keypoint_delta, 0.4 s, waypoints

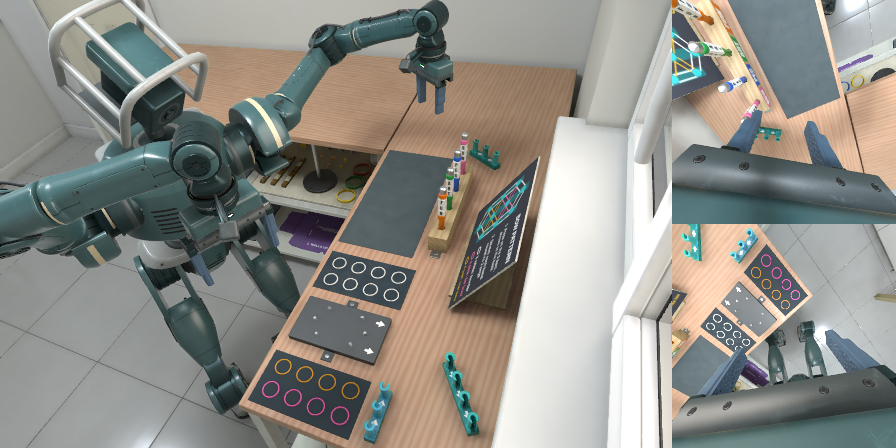R -225 538 503, 0 100 0, -81 0 -59, 110. L 154 626 1051, 0 100 0, -48 0 88, 60. Base. Camera 1638, -9 69 72, 99 13 0

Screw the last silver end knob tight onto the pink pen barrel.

done
